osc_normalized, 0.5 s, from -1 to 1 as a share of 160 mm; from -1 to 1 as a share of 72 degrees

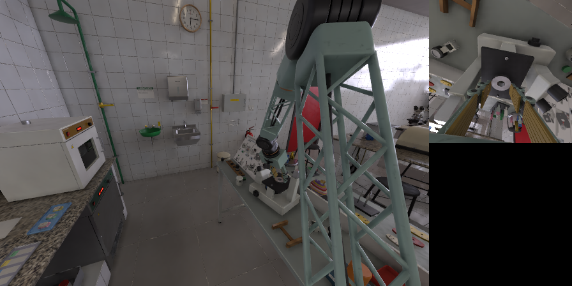R 657 -456 186, 12 -52 -85, 95 30 -5, 56. Base. Camera 68 180 713, 88 -30 -37, -32 -95 0

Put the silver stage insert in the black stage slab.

[-0.003, -0.003, -0.022, 0.030, -0.019, 0.003, 0.52, 0.000, 0.000, 0.000]
